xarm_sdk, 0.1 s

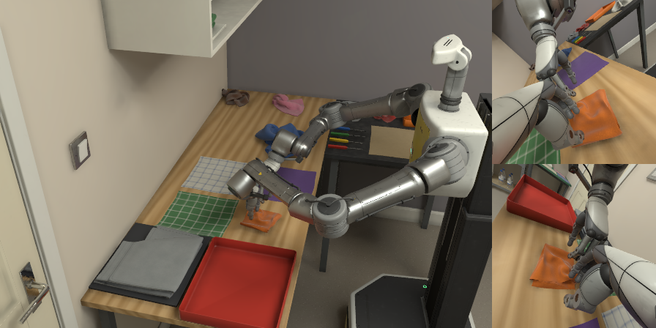R 657 14 61, 1 1 -100, 64 77 1, 32, tips 15 26 134, 25 75 136, 6 75 135, -11 76 131. L 692 116 59, -1 -5 -100, 9 99 -5, 32, tips 15 -26 134, 25 -75 135, 7 -74 135, -11 -75 131. Base. Camera 493 1594 1195, 13 -84 -53, -99 -15 0
right.set_servo_cartesian([657.5, 14.2, 61.2, 179.4, 0.1, 140.3])
right.set_gripper_position(265)
right.move_thumb(14.6, 26.3, 134.3)
right.move_index(24.6, 75.0, 135.8)
right.move_middle(6.0, 74.5, 135.0)
right.move_ring(-11.4, 75.7, 131.3)
left.set_servo_cartesian([692.3, 116.2, 59.0, -177.2, -0.3, 174.6])
left.set_gripper_position(264)
left.move_thumb(14.5, -26.0, 134.0)
left.move_index(25.3, -74.9, 135.3)
left.move_middle(6.9, -73.8, 135.2)
left.move_ring(-11.4, -75.4, 131.5)
base.move(0.0, 0.0, 0.0)

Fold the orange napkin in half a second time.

right.set_servo_cartesian([644.1, 16.3, 61.2, 179.4, 0.1, 145.8])
right.set_gripper_position(267)
right.move_thumb(14.4, 26.3, 134.3)
right.move_index(24.6, 74.9, 135.8)
right.move_middle(6.3, 75.8, 135.2)
right.move_ring(-11.4, 75.6, 131.4)
left.set_servo_cartesian([693.0, 101.3, 57.8, -177.8, 0.0, 173.1])
left.set_gripper_position(266)
left.move_thumb(14.6, -25.8, 134.1)
left.move_index(25.5, -75.4, 135.4)
left.move_middle(6.9, -74.7, 135.4)
left.move_ring(-11.4, -75.8, 130.9)
